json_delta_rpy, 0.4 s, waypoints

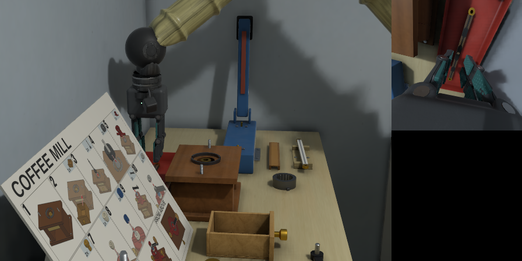R 793 -41 73, 0 0 -100, 100 -1 0, 27. Camera 537 1150 504, 12 -95 -30, -99 -12 -1

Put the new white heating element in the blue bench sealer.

{"arm": {"position": {"x": -35.0, "y": -46.6, "z": 22.1}, "rotation": {"roll": 0.2, "pitch": -0.2, "yaw": 0.2}, "grip": 0.31}}
